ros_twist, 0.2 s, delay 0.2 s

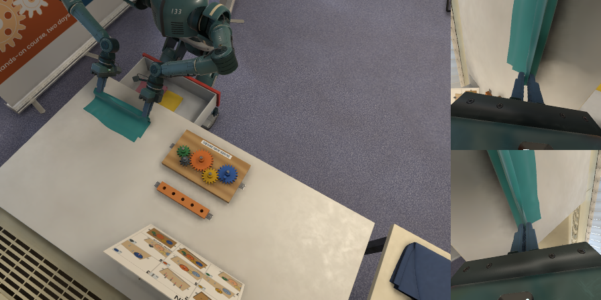R 525 -100 854, 67 2 -74, 74 1 67, 3. L 511 151 852, 66 1 -75, -75 -2 -66, 9. Base. Camera 947 762 1955, -39 -18 -90, -53 85 6

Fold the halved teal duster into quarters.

right_twist: {linear: {x: -0.045, y: -0.004, z: -0.034}, angular: {x: 0.02, y: -0.08, z: 0.00}}
right_gripper: {position: 0.005}
left_twist: {linear: {x: -0.042, y: 0.001, z: -0.034}, angular: {x: 0.02, y: -0.08, z: -0.01}}
left_gripper: {position: 0.006}
cmd_vel: {linear: {x: 0.000, y: 0.000}, angular: {z: 0.00}}
